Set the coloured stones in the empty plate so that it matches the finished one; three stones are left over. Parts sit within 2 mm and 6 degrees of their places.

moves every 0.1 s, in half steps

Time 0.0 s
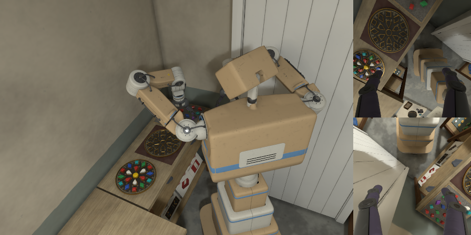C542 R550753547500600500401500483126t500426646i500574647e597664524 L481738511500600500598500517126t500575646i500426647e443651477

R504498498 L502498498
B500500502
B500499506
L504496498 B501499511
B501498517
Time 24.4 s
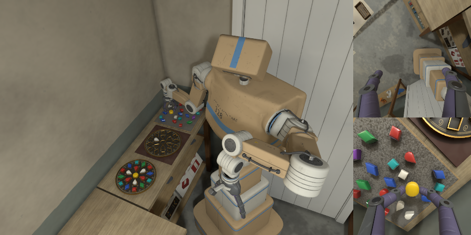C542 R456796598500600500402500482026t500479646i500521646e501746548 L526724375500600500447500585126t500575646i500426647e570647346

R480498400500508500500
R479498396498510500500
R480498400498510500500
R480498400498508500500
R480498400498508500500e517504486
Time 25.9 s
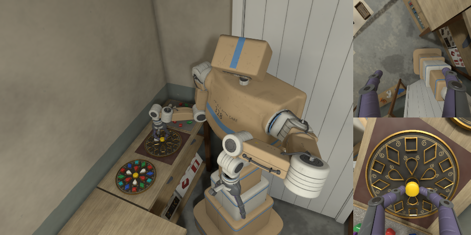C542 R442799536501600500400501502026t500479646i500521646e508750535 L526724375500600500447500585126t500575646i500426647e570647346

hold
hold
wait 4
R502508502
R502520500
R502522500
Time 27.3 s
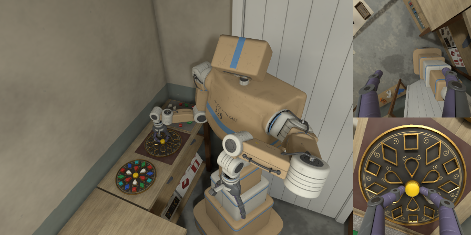C542 R442804536500600500400500502030t500477646i500523647e509750533 L526724375500600500447500585126t500575646i500426647e570647346

hold
Ri500501500
Rt500499500i500501500
R500488500t500499500
R500476500
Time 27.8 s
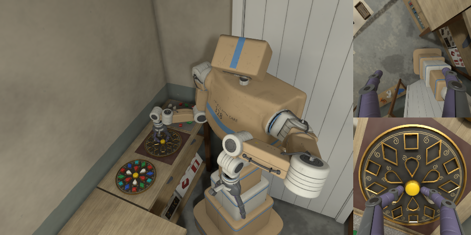C542 R442804536500600500400500502036t500474646i500526647e509750533 L526724375500600500447500585126t500575646i500426647e570647346

R503466506
R507458513500498500500t500502500i500498500
R517464532500496500500t500505500i500495500
R526478554500496500500t500502500i500498500
R536490575500496500500t500504499i500494499
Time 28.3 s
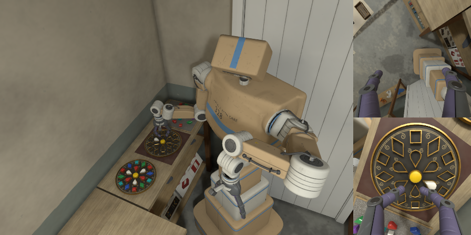C542 R445796542500600500400500500030t500477646i500523647e511750537 L526724375500600500447500585126t500575646i500426647e570647346

R543496590500494500500t500501500i500499500
R546498598502494498500t500505499i500493498
R546498598502494498500t500500501i500499500
R546498602502494500500
R546498602502494500500i500502501
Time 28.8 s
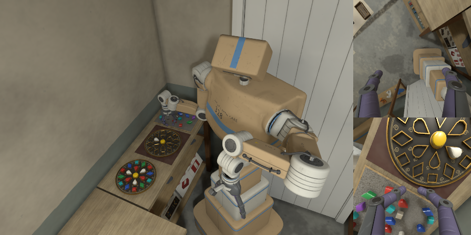C542 R456796567500600500400500495024t500479646i500519646e515750538 L526724375500600500447500585126t500575646i500426647e570647346

R546498600502494500500
R546498600502494500500
R546498602502494500500
R546498600502494500500
R546498598502494498500
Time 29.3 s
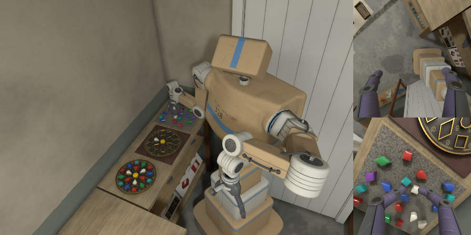C542 R467796591500600500400500490026t500478646i500521646e511749543 L526724375500600500447500585126t500575646i500426647e570647346

R546498602502494498500
R546500600502496500500
R546502600502494500500
R543508592502494500500
R538512583502494498500
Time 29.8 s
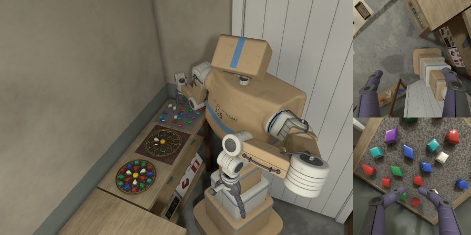C542 R480797619500600499401500484026t500478646i500521646e506744557 L526724375500600500447500585126t500575646i500426647e570647346

R528514561502496500500
R520512542502496500500
R512506523
hold
R502498502
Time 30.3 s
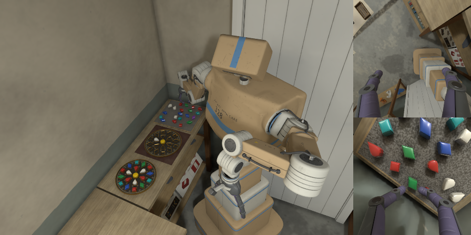C542 R484800629500600500402500482026t500478646i500521646e504740565 L526724375500600500447500585126t500575646i500426647e570647346

hold
hold
R502498496
R501500492500502500500
R501508492
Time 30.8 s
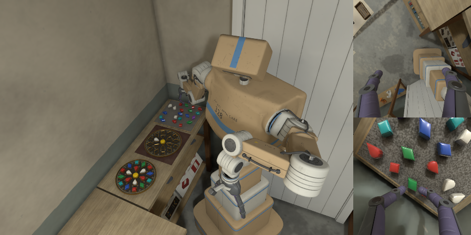C542 R484801628501600500402501482026t500478646i500521646e505740564 L526724375500600500447500585126t500575646i500426647e570647346

R502518496500502502500
R502522498
R502518500t500504499i500498500
R502510500t500506499i500495500
R502504500t500506500
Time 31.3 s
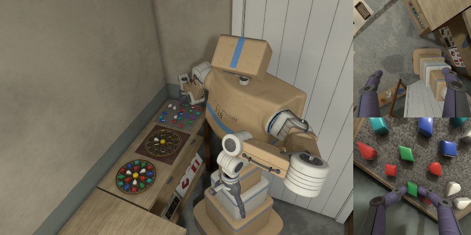C542 R484806628500600500401500483020t500482646i500518647e504740563 L526724375500600500447500585126t500575646i500426647e570647346

Rt500505500i500495500
Rt500502499i500496498
Rt500506497i500490496
Rt500510495i500484493
hold
Rt500510496i500484494
hold
R504496498
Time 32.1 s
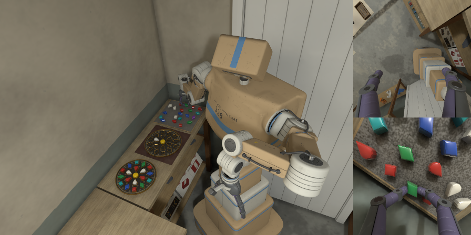C542 R484806628500600500401500483017t500483645i500517646e504741563 L526724375500600500447500585126t500575646i500426647e570647346

hold
hold
R502484500
R502470500500502500500
R499460494500508500500
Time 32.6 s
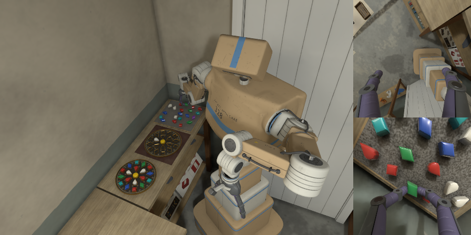C542 R484803627500600500401500483017t500483645i500517646e504741563 L526724375500600500447500585126t500575646i500426647e570647346

R496458484500516500500
R486466465500524500500
R479478448500532500500
R471488431500536500500
R466494419498536500500
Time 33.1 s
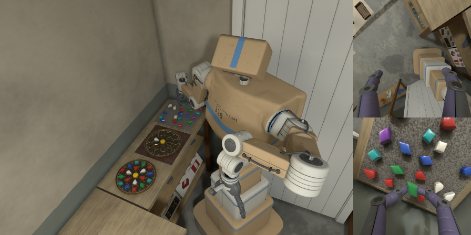C542 R480796617500600501400500507017t500483645i500517646e507745556 L526724375500600500447500585126t500575646i500426647e570647346

R463498413498536500500
R463498413498538500500
R465498413498538500500e527510473
R463498413498536502500
R463498415498536502500
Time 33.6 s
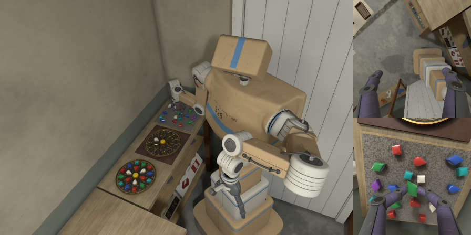C542 R469796594501600501408500539017t500483645i500517646e514748547 L526724375500600500447500585126t500575646i500426647e570647346

R463498415498536500500
R463498413498536500500
R463498415500536500500
R463498415500538502500
R466498419498538502500
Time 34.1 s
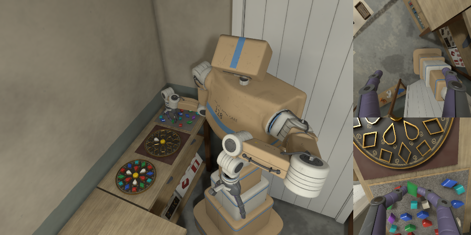C542 R460796574501600501423500564017t500483645i500517646e517749545 L526724375500600500447500585126t500575646i500426647e570647346

R466502423498538500500
R469508433498536500500
R479512454498530502500
R487510471498522502500
R494506484500512500500
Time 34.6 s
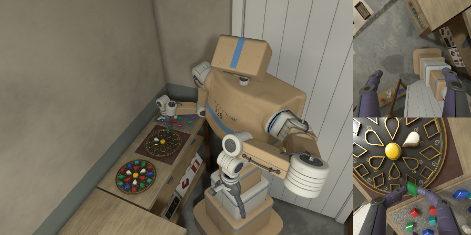C542 R453798557500600500446500584017t500483645i500517646e515749544 L526724375500600500447500585126t500575646i500426647e570647346

R500500496500504500500
hold
hold
R500508500498498500500
R500520500498496500500
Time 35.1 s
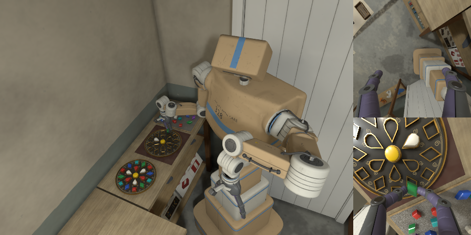C542 R452800555501600500449501586017t500483645i500517646e514749543 L526724375500600500447500585126t500575646i500426647e570647346

R502524500
R504518500t500508497i500488496
R502510500t500503499i500496499
R502504502t500499500i500501500
Rt500497500i500503500
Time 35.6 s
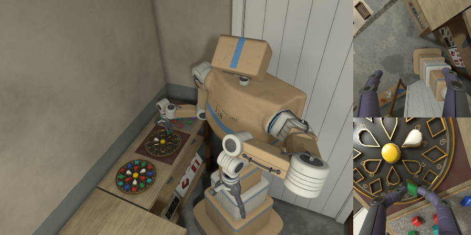C542 R452804555501600499448501585019t500483646i500518646e514750539 L526724375500600500447500585126t500575646i500426647e570647346

Rt500497500
hold
Ri500501500
Rt500499500i500501500
Rt500498500i500501500
Ri500501500
R500498502i500501500
hold
